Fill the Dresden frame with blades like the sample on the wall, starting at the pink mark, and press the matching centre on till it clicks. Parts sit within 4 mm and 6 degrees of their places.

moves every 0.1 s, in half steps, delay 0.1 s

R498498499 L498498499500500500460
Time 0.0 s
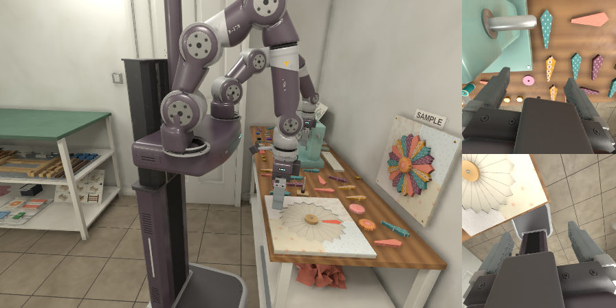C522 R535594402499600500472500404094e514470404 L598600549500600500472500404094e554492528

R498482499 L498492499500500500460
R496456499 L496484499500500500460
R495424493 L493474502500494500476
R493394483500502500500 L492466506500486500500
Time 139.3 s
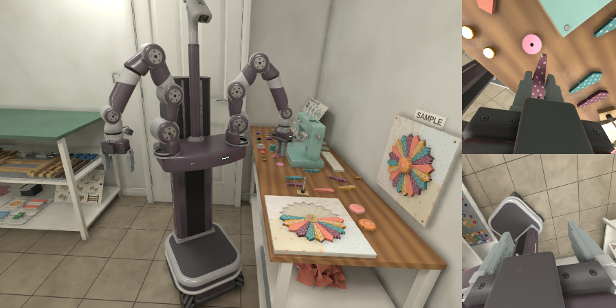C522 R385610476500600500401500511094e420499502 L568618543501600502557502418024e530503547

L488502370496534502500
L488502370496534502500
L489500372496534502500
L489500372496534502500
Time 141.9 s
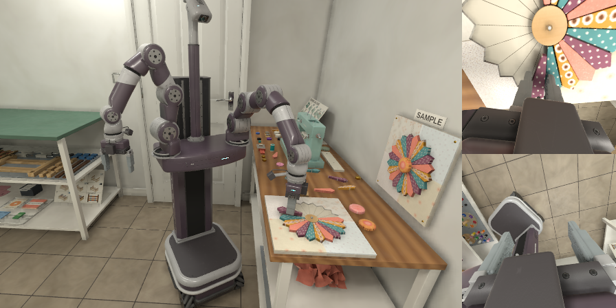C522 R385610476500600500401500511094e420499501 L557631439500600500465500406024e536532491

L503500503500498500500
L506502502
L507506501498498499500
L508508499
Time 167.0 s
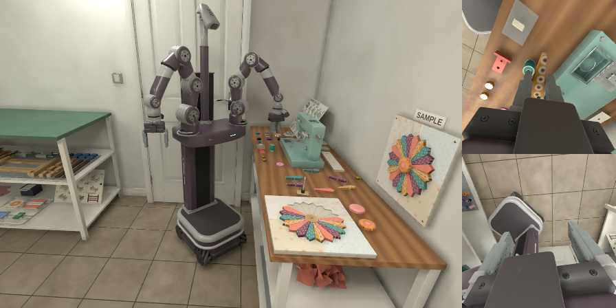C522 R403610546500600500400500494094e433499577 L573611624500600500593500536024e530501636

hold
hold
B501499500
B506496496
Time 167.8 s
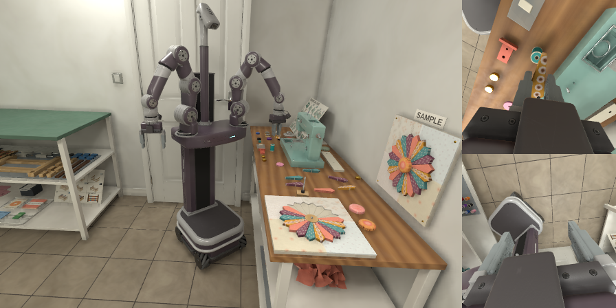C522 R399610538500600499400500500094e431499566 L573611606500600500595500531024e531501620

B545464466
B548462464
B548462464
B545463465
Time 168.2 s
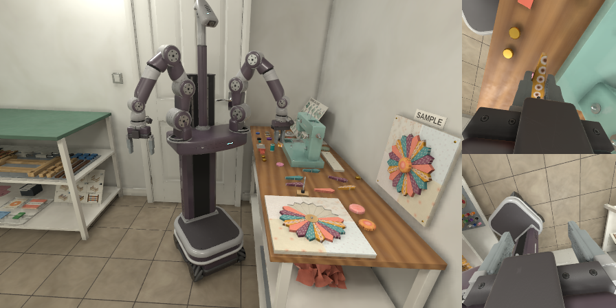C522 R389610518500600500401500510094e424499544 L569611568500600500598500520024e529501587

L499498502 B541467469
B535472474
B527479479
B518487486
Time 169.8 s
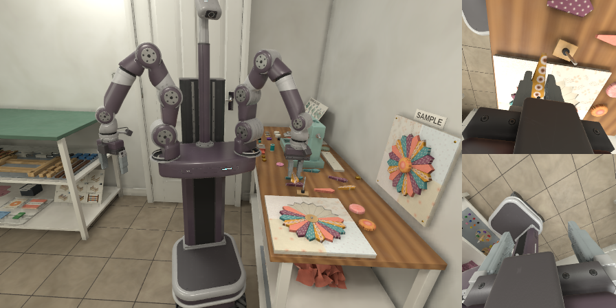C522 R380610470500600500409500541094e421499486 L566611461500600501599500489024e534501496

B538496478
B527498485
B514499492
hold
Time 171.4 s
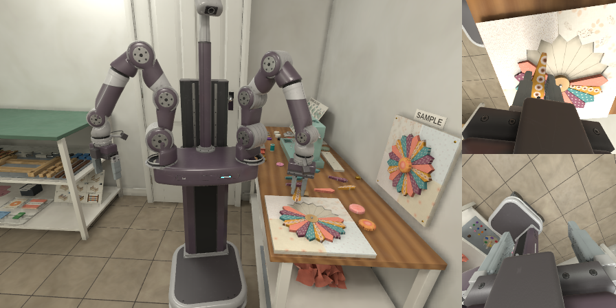C522 R379610464500600500410500544094e420498476 L565620449500600501589500454024e540503474

L500530500499590502500e520516483
L499514502498594499500e509508492
L499504502498596499500e503502497
L500500500500596500500
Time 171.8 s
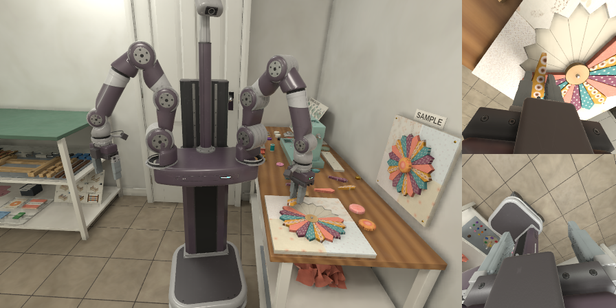C522 R379610464500600500410500544094e420498476 L565624449501600500536500407024e542505472

L500498500500596500500
L500498500500598500500
L500500500500596500500
L500504500500592500500
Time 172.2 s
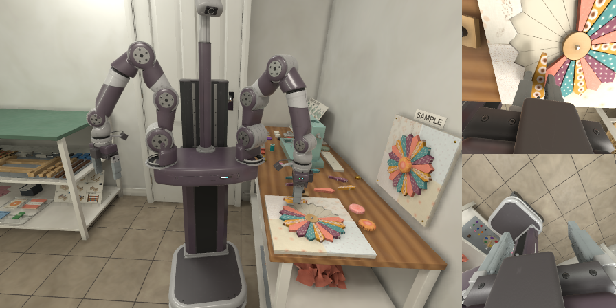C522 R379610464500600500410500544094e420498476 L565624449500600499456500410024e542505472

L500508500500586500500
L499514502500572500500
L499518502500554500500
L500516500500532500500
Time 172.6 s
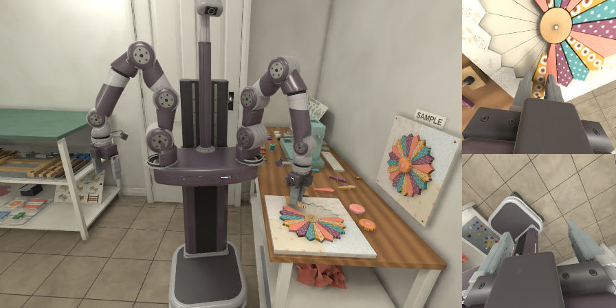C522 R379610464500600500410500544094e420498476 L565628449500600499419500442024e544507470

L500510500500512500500
L500506500
hold
L500498500500500500500
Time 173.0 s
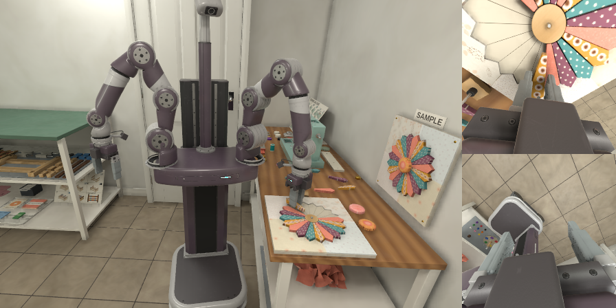C522 R379610464500600500410500544094e420498476 L565629449500600499417500444024e545508469

hold
L500500500
L503508500
L504514498
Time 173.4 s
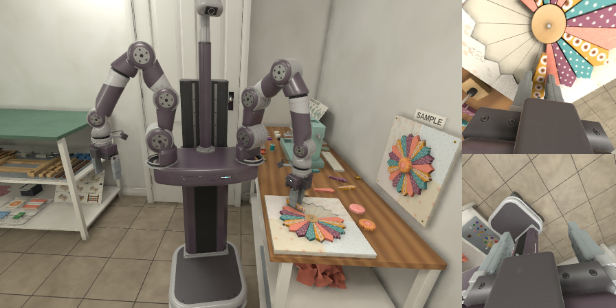C522 R379610464500600500410500544094e420498476 L565630449500600499417500444024e546508468

L507514495
L507510492
L504506493
L504502493
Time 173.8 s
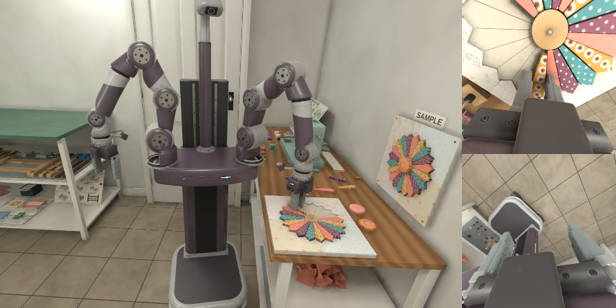C522 R379610464500600500410500544094e420498476 L566632447500600500417500444024e548510466

hold
hold
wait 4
L502498501
hold
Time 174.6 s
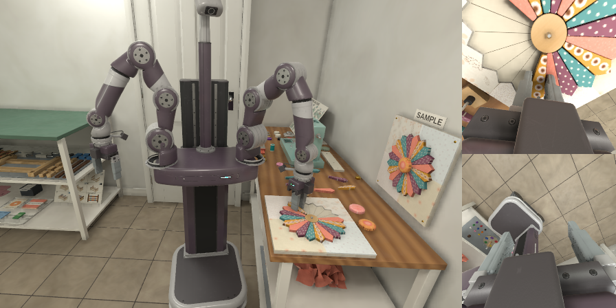C522 R379610464500600500410500544094e420498476 L567632447500600499417500444024e548510466

hold
hold
L499500502500502500516
hold
L500498500
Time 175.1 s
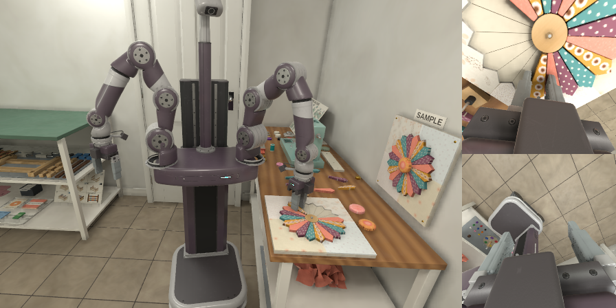C522 R379610464500600500410500544094e420498476 L567632447500600499417500445040e548510466

hold
L500486500
L500464500
L500440506500496500500
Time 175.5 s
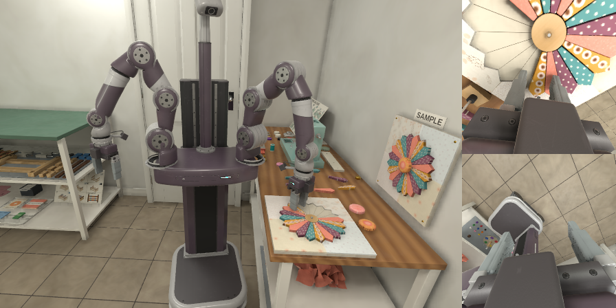C522 R379610464500600500410500544094e420498476 L567629447500600499417500445040e546508468

L501418520500492500500
L507414543500484500500
L514430570500472500500
Re500502500 L520454594502462501500e464476554
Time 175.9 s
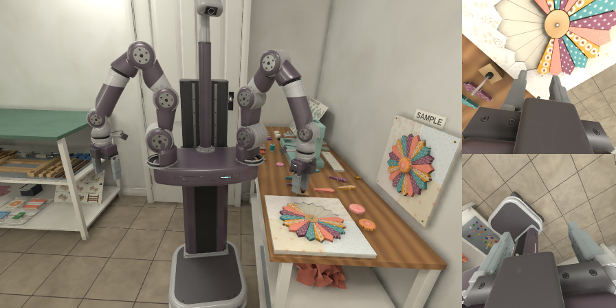C522 R379610464500600500410500544094e420498476 L568611456501600498424499434040e534499483

L522480609502456501500
L524498616502452501500
L526502620504450501500
L526500620504452501500
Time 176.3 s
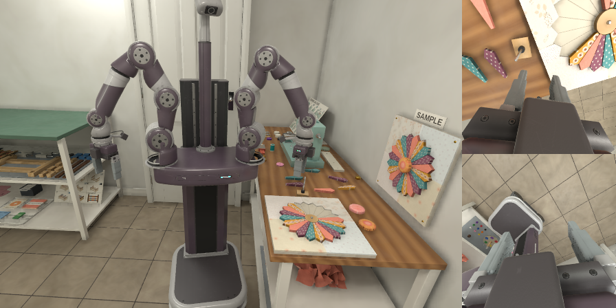C522 R379610464500600500410500544094e420498476 L574609481500600498452498412040e532498490

L523500620503452500500
L523512620504452501500
L523532617504452501500
L522554600506458500500
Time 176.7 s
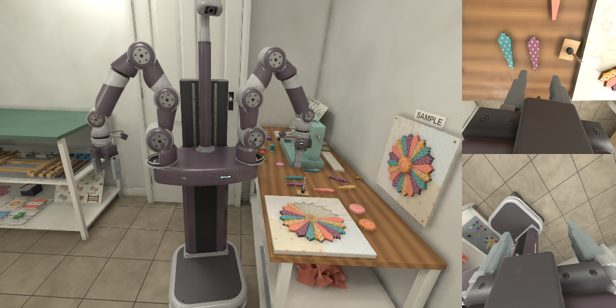C522 R379610464500600500410500544094e420498476 L580614510500600498490498401040e540500497

L517574578506468500500
L510576553503480500500
L503564527503490500500
L501540508
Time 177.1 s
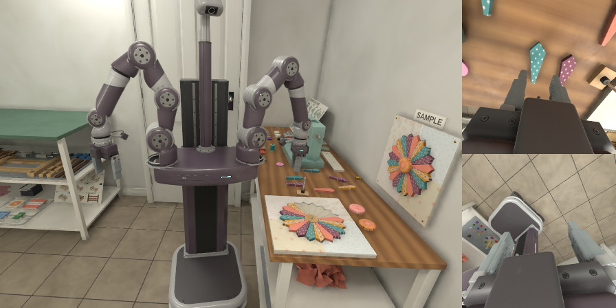C522 R379610464500600500410500544094e420498476 L582628520499600498503498400040e554508508

L499516502
L498504499501498498500
hold
hold
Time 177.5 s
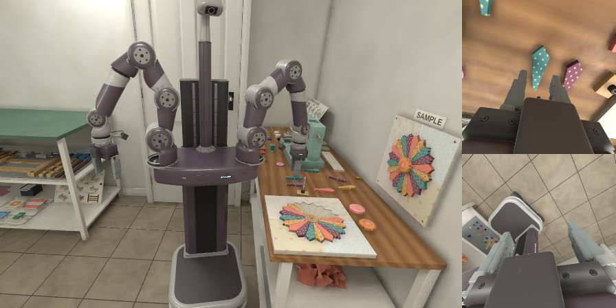C522 R379610464500600500410500544094e420498476 L582630520500600499504499400040e556509508

L499518502
L497536503503498500500
L500532503
L500520500
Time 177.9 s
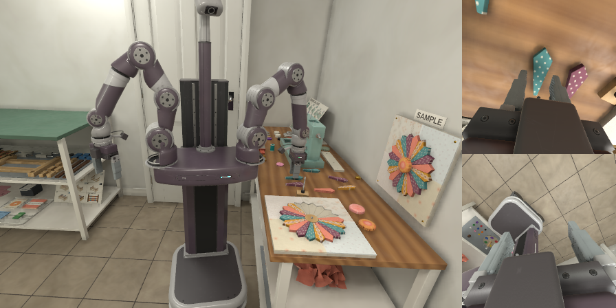C522 R379610464500600500410500544094e420498476 L582636521500600500505500400040e560513510

L500508497
hold
hold
hold
hold
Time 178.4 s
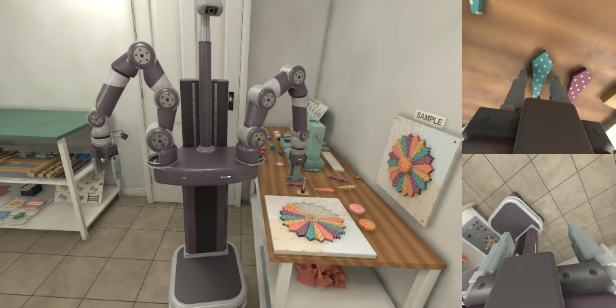C522 R379610464500600500410500544094e420498476 L582637520500600501505500400040e561514511

L500500500500500500479
hold
hold
hold
L498496499
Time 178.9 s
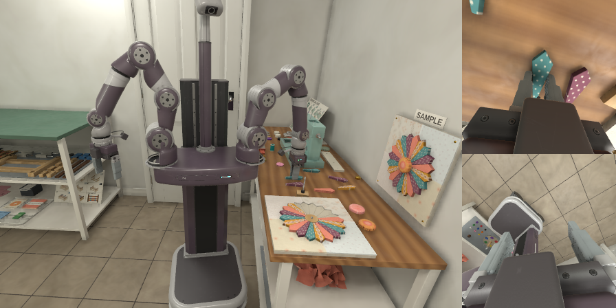C522 R379610464500600500410500544094e420498476 L582637521500600500505500400025e561514511

L498486499500500500493
L501472498500498500504
L509458492500492500500
L521450481500486500500
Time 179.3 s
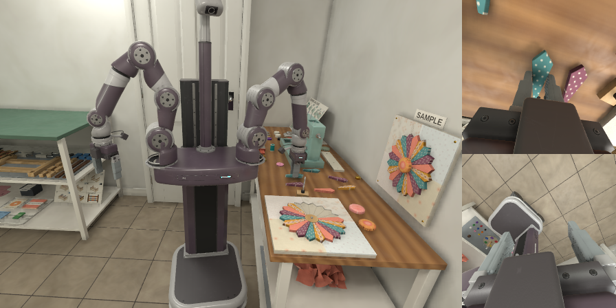C522 R379610464500600500410500544094e420498476 L583631520500600501508501400024e557510508

L540456463499472502500
L557468446499458502500
L569484430498448499500
L575496416498442499500
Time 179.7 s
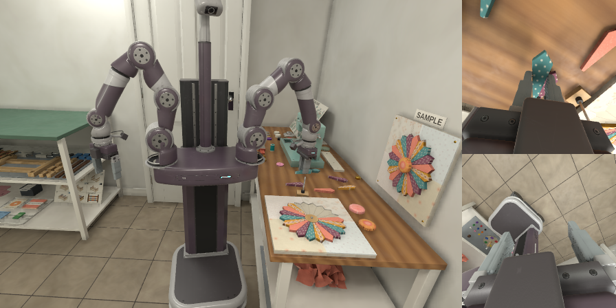C522 R379610464500600500410500544094e420498476 L594624509500600501537501407024e558508500

L567500404498438499500
L553500398498438499500
L532498390497436497500
L506500386497436497500
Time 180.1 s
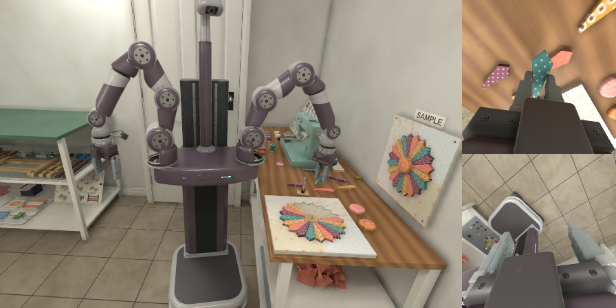C522 R379610464500600500410500544094e420498476 L606624484500600501579501439024e565511489

L474500393497438497500
L447500399497438500500
L425500412497438500500
L411500423497438500500
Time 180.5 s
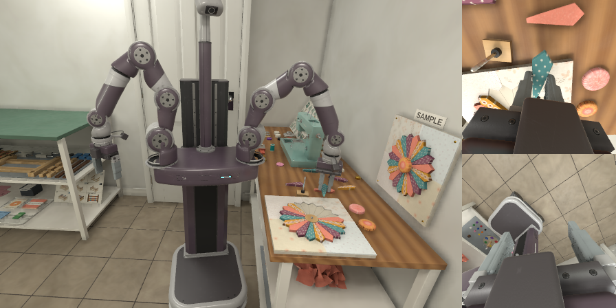C522 R379610464500600500410500544094e420498476 L596624465501600500597499476024e559509478

L404504436497438500500
L404510449499442502500
L419516462497452503500
L438520473497464503500
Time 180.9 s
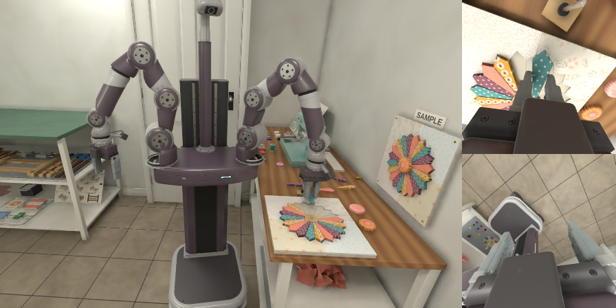C522 R379610464500600500410500544094e420498476 L576626453501600500598499518024e550507472

L463518484499478502500
L484512494
L496506499
hold
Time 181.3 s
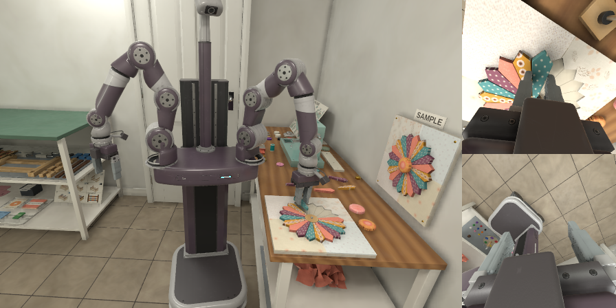C522 R379610464500600500410500544094e420498476 L571629451500600499596500527024e549508470

L500500500
hold
L498500499500498500500
L497508500
L497516500
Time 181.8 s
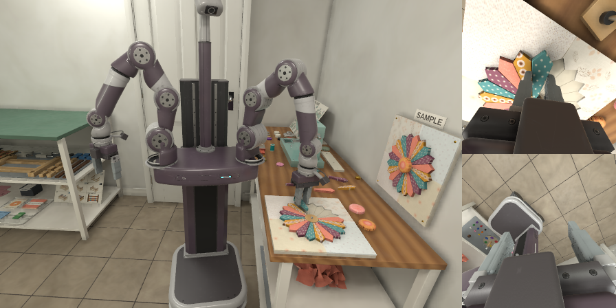C522 R379610464500600500410500544094e420498476 L571630451500600499596500528024e550509469

L500516494
L502512491
L502506491
L502502491
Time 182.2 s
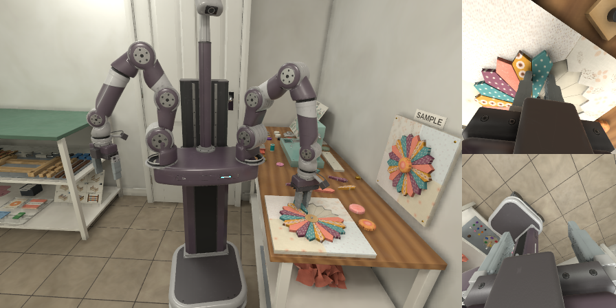C522 R379610464500600500410500544094e420498476 L571633450500600499596500528024e552511467

hold
hold
hold
L500498500500500500516
hold
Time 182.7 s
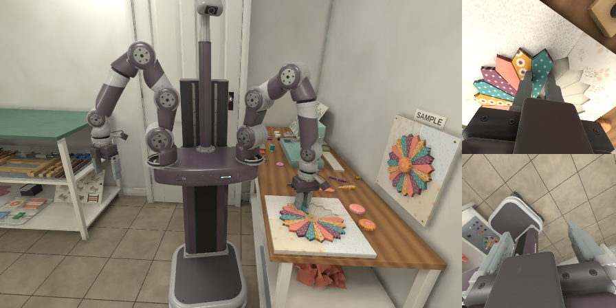C522 R379610464500600500410500544094e420498476 L572633449500600499596500528027e552511467

hold
hold
L499488502
L499464502
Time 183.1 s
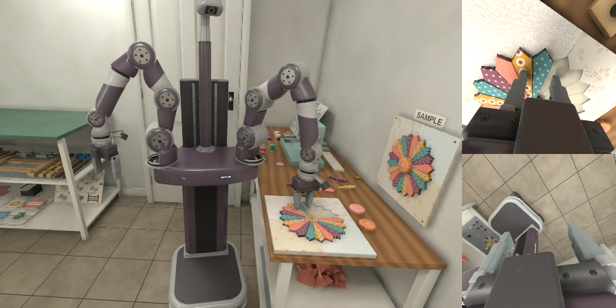C522 R379610464500600500410500544094e420498476 L572632449500600499596500528040e551510467

L500438500
L500414500
L499412504500504500500
L501430511500510500500
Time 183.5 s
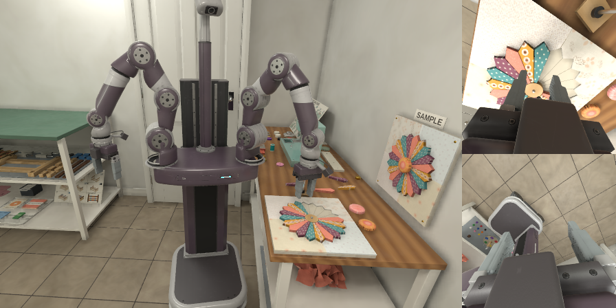C522 R379610464500600500410500544094e420498476 L571615449501600499596499527040e540501477

L505454528502526501500
L508480549502548501500
L510496572502570501500
L511500591500590500500
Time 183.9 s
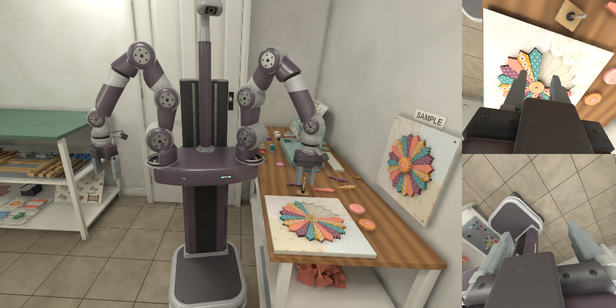C522 R379610464500600500410500544094e420498476 L573609460500600499600500493040e535499484

L513500601501600498500
L515502605503604500500
L513502604503604500500
L513500604503602500500
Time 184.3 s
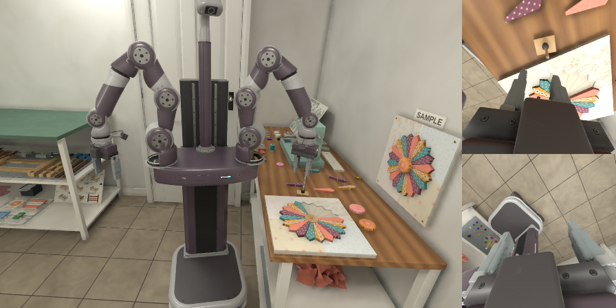C522 R379610464500600500410500544094e420498476 L576609482500600498566498425040e533498490

L513500598504596498500
L509502587504584498500
L506512566503564500500
L504530541503540500500
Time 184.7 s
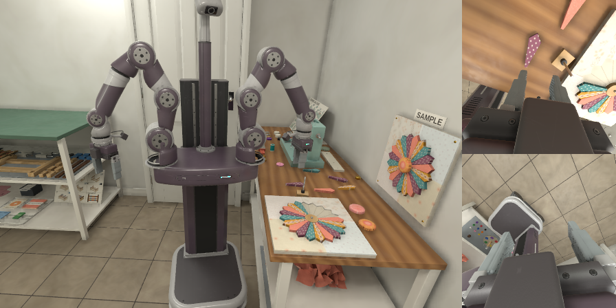C522 R379610464500600500410500544094e420498476 L579611502500600498506498400040e536499494

L504554520503520500500
L502574507503508500500
L502576501
L500562500
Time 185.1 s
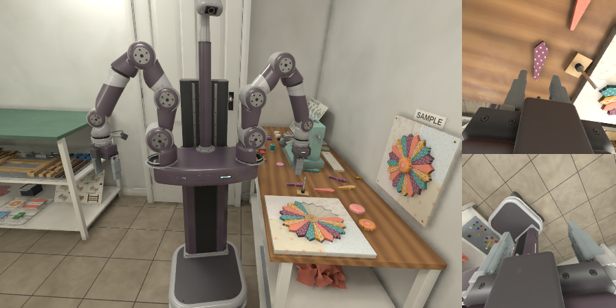C522 R379610464500600500410500544094e420498476 L579625503500600499500499400040e550505498

L498540499
L498516499
hold
L498500499
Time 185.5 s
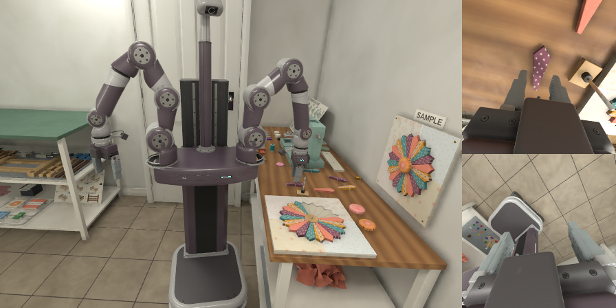C522 R379610464500600500410500544094e420498476 L579630504500600500500500400040e554508499

hold
L498510499
L500528500
L502534501
